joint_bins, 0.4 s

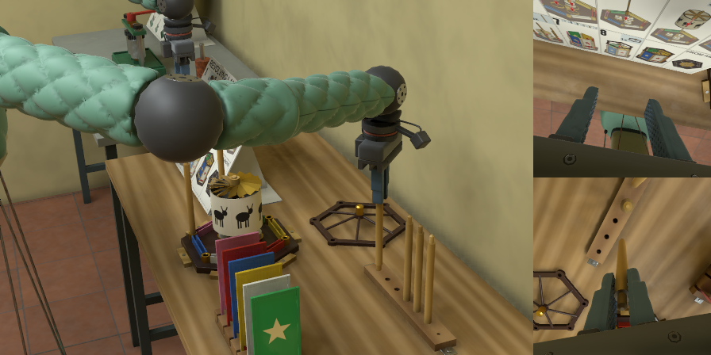R joints 87 58 -99 93 -93 78 -98, 820 -434 222, 0 0 -100, -73 -69 0, 13. L joints 83 57 -92 127 -98 86 -110, 606 223 272, 0 0 -100, 0 -100 0, 50. Torso joints 773. Base. Camera 192 -1670 920, 28 86 -43, 94 -33 -4

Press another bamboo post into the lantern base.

134 137 122 175 122 129 166 0 129 128 128 128 129 129 128 117 125 128 128 128
